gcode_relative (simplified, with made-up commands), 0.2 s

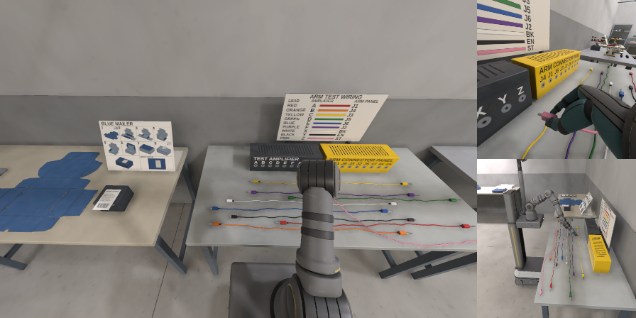R 585 -245 81, 63 15 -76, 23 -97 0, 1, tips 13 30 104, 14 50 105, 6 38 53. Base. Camera 22 160 761, 71 2 -70, 3 -100 0

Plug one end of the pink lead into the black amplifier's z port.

G91 G1 X24.7 Y-10.2 Z-4.5 A-0.1 B0.1 C-6.3 S0.0
